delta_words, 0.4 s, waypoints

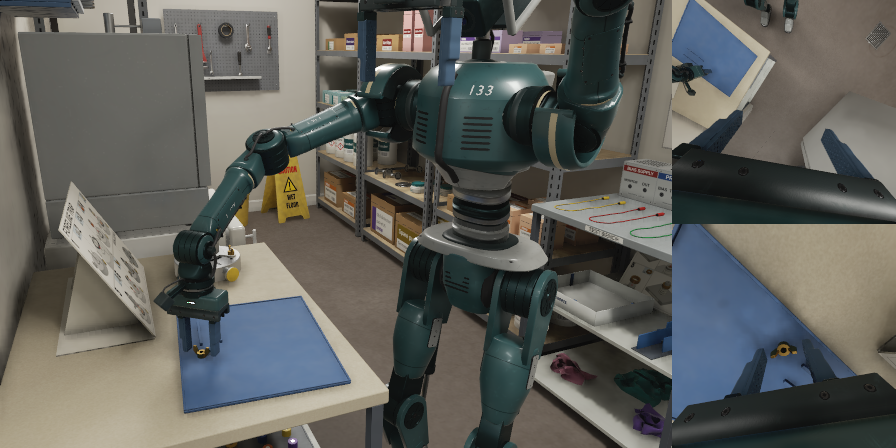R -266 566 962, -1 100 -1, -96 0 28, 50. L 84 30 694, 0 100 0, 71 0 -71, 110. Base. Camera 594, 0 31 95, 100 0 0

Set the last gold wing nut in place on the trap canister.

R right 0 tipaway 0 close 27 B500500500
